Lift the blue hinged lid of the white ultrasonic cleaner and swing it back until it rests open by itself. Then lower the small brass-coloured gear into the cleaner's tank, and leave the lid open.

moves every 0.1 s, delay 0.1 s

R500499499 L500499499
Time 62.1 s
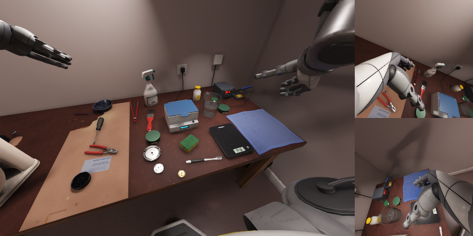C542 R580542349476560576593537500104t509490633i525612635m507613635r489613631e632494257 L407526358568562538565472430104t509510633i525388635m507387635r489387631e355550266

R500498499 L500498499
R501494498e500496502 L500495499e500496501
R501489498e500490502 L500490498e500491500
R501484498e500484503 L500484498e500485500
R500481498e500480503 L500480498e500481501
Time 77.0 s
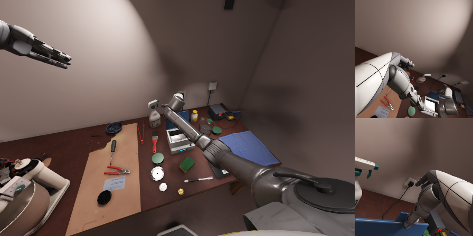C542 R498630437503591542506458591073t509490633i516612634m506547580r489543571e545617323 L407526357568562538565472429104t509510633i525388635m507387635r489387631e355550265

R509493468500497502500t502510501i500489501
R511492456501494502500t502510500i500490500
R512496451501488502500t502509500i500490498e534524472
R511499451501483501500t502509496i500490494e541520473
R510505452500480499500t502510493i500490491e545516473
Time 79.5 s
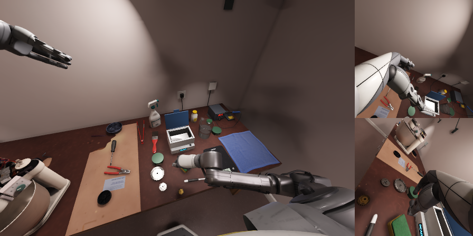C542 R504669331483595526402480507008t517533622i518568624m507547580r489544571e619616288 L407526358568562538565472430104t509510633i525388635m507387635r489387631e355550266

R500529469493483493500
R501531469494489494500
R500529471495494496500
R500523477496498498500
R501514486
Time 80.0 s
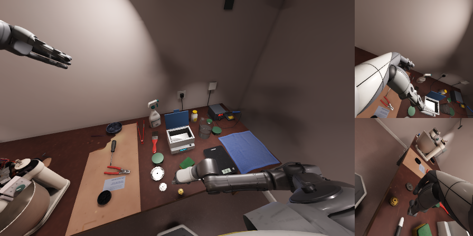C542 R504684316488598514401489488008t517533622i518568624m507547580r489544571e617613295 L407526358568562538565472430104t509510633i525388635m507387635r489387631e355550266

R501507494
hold
hold
R500499499
R501499498
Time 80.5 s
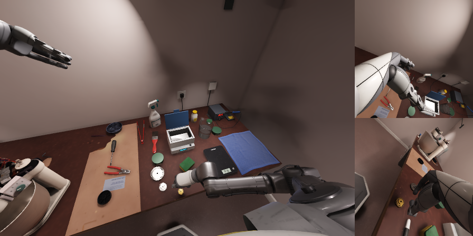C542 R504687314488598513401490488008t517533622i518568624m507547580r489544571e616615294 L407526358568562538565472430104t509510633i525388635m507387635r489387631e355550266

R501500496499500499500
R502503495497500497500
R501510494493500495500
R501517495491500494500
R500520497492500494500
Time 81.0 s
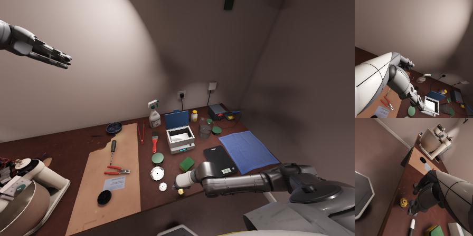C542 R505690312493600506401494489008t517533622i518568624m507547580r489544571e615615296 L407526358568562538565472430104t509510633i525388635m507387635r489387631e355550266

R500520499495500496500
R500516499497500498500
R501513498
R501508499
R501504499
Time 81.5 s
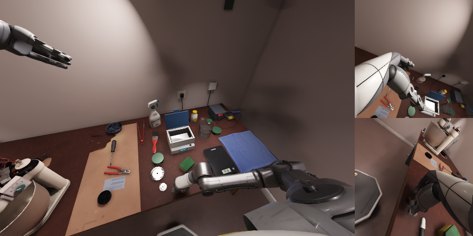C542 R505698311498600499401498489008t517533622i518568624m507547580r489544571e610616300 L407526358568562538565472430104t509510633i525388635m507387635r489387631e355550266

R500501500
R500500499
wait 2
Rt500502500i500498500
Rt501505500i501495500
hold
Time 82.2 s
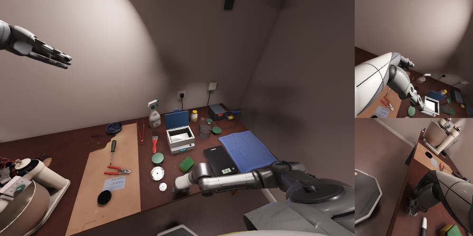C542 R505699311498600499401498489008t517534622i518568624m507547580r489544571e610617299 L407526358568562538565472429104t509510633i525388635m507387635r489387631e355550266

Rt501505500i501495500
Rt501505500i500495500
Rt500503499i500497499
Rt500505498i500496497m500500498r500500498
R500499499i501496497m500500497r500500497
R500496499t501507498i501494498m500500497r500500497
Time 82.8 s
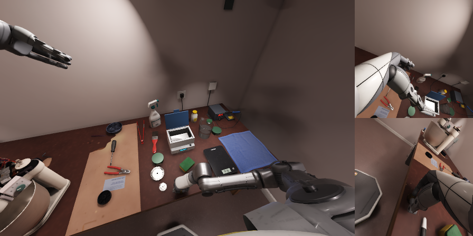C542 R505699311498600499401498489000t518538622i519563624m507547579r489544570e610617299 L407526358568562538565472429104t509510633i525388635m507387635r489387631e355550266

R500491500t501507498i501493498m500500497r500500497
R501485501t501508497m500500497r500500497
R501478504501500501500t501508497i502491496m500500497
R501473507503499502500t501509497m500500497r500501498
R501468512505498503500t501510497i502490495r500501498
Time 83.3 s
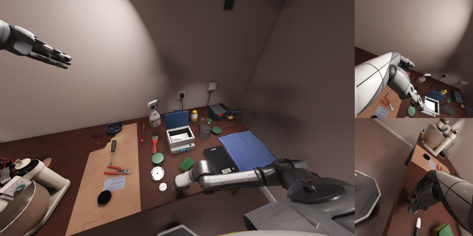C542 R505692312497600500401497489000t518539623i519563625m507547574r489544566e612614300 L407526358568562538565472429104t509510633i525388635m507387635r489387631e355550266

R502465517508498505500t501511496i501489494m500501497r500501498
R502464524511498507500t501511496i501488494r500501498
R503464530514498508500t501512495m500501498r500501498
R502465536516498508500t501513494i502487493m500501498r500501498
R502468540516497507500t501513494r500501498
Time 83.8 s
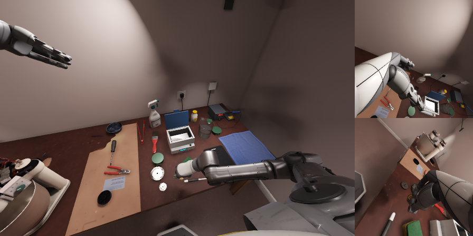C542 R505674325486597518402489484000t518539623i519563625m507548570r489546562e618606303 L407526358568562538565472429104t509510633i525388635m507387635r489387631e355550266

R502472545513497504500t501513495m500500498
R501475549510498501500t501513495
R500478552506498499500t501513495
R500482554503498497500t501513495
R500486555497497495500t501513495
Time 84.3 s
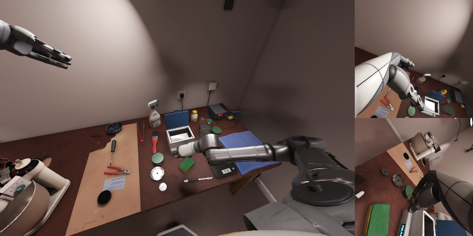C542 R505661350481592534403489478001t518539623i519563625m507548568r489546561e619594312 L407526358568563538565472430104t509510633i525388635m507387635r489387631e355550266

R500489555492497493500t501513495r500500499
R501492553489498493500t501513494e461443551
R501495549487499492500t501513494e459467538
R500498545486498493500t501513495e458494527
R499501544485497493500t501513495e453509523
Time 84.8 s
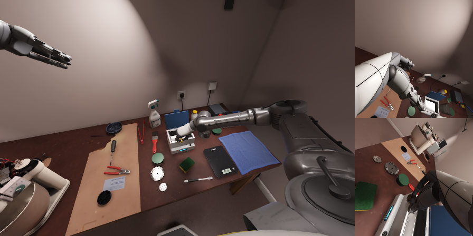C542 R506659377492598519403496475001t518539623i519563625m507548568r489546560e604570335 L407526357568563538565472430104t509510633i525388635m507387635r489387631e355550265

R498505543486498495500t501513495e448518520
R498507540489499496500t501513495e448519516
R500508531493499498500t501513495e455517511
R501506520t501513495e468511508
R501503509499500499500t501513494
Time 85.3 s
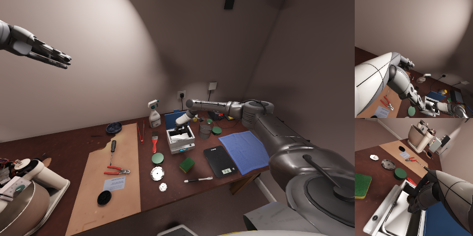C542 R506662396497600499404497472001t518539623i519563624m507548568r489546560e581576343 L407526357568563538565472430104t509510633i525388635m507387635r489387631e355550265

R501501502t501513494
Rt501513495
Rt501513495
Rt501513495
R501502499t501513495
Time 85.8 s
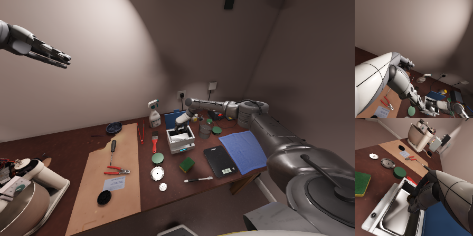C542 R506662398498600499404498472001t518539623i519563625m507548568r489546560e577577345 L407526357568562538565472430104t509510633i525388635m507387635r489387631e355550265

R501506499t501513495
R501512498t501513495
R501520498t501513494
R500526498t501513494
R500529498t501513495
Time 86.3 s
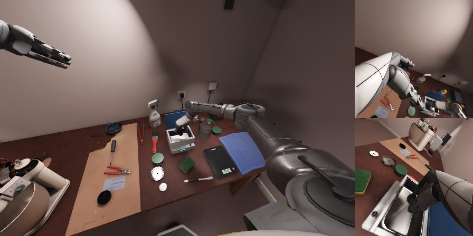C542 R506669398498600499404498472001t518539623i519563625m507548568r489546560e575581344 L407526357568562538565472429104t509510633i525388635m507387635r489387631e355550265

R500527498t501513495
R501524499t501513495
R501519499t501513495
R501515498t501513495i503487493
R500510498t500513495
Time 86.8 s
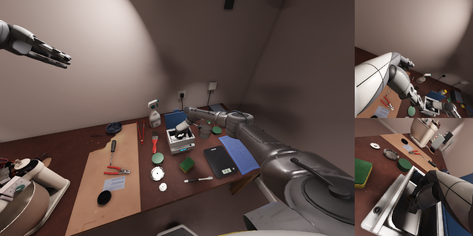C542 R506682398498600499404497472001t518539623i519563624m507548568r489546560e567590342 L407526357568562538565472430104t509510633i525388635m507387635r489387631e355550265

R501506498t500513494
R500503498t500513494
Rt500513495
Rt500513495
Rt500513495
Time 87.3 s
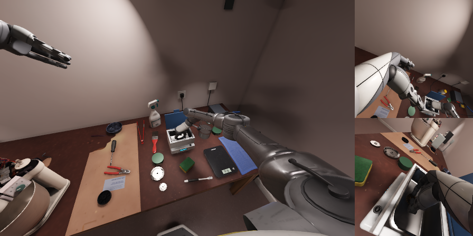C542 R505685399498600499404498472001t518538623i520562624m507548568r489546560e564592342 L407526357568562538565472429104t509510633i525388635m507387635r489387631e355550265

Rt501513495
Rt500507498i500494497
R502500498t500501500i500499500e493498501
R502499498t500499500i500501500
hold
R501496498t500498500i500502500
